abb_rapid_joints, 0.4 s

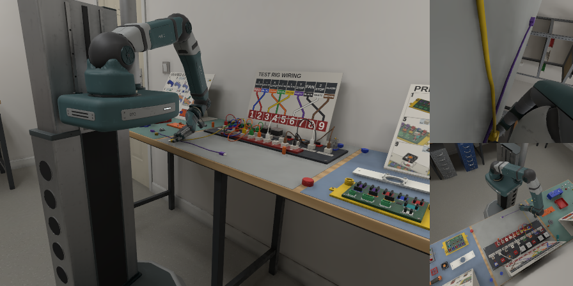R joints -96 65 87 92 113, 1 325 11, -49 -66 -57, 80 -60 1, 2, tips 15 36 124, 15 62 126, 6 44 72. Torso joints 641. Base. Camera 672 -495 297, -48 83 -27, 86 51 3
MoveAbsJ [-95.9,64.8,86.6,91.7,113.2], vmax, fine, tool0;
g_MoveTo 1.6;
Set_thumb [15.0,36.1,123.6];
Set_index [15.2,61.7,126.4];
Set_middle [6.2,43.7,71.7];
Set_torso [641.5];
Set_base [0.0,0.0,0.0];

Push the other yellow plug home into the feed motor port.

MoveAbsJ [-93.9,57.3,91.3,90.6,111.2], vmax, fine, tool0;
g_MoveTo 0.0;
Set_thumb [16.0,48.7,119.8];
Set_index [17.9,42.8,120.3];
Set_middle [6.2,43.8,67.1];
